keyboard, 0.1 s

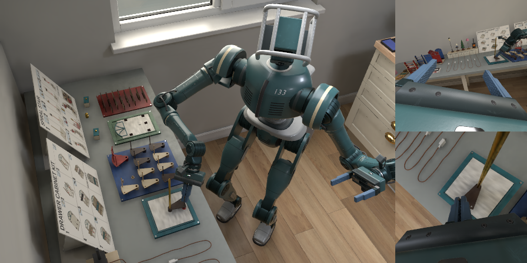R -2 1339 903, -17 83 -53, -95 0 32, 3. L 547 1124 807, -91 7 -40, -34 41 84, 110. Base. Camera 1411, 3 73 69, 100 -4 0

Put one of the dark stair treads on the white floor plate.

R> z12
